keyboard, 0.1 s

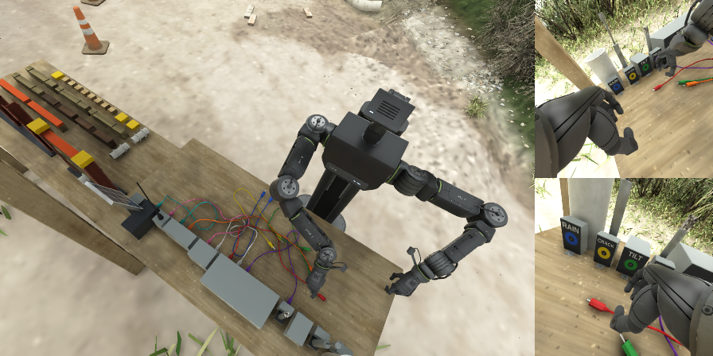R 314 1121 155, 27 94 -21, -64 1 -77, 15, tips 14 20 91, 14 59 92, 5 37 62, -9 34 55, -18 32 49. L 561 1009 169, -20 97 17, 63 0 77, 15, tips 14 -20 90, 14 -59 91, 5 -36 62, -8 -34 55, -18 -33 50. Base. Camera 1182, 8 85 52, 100 -9 0

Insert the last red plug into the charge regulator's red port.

R> x1
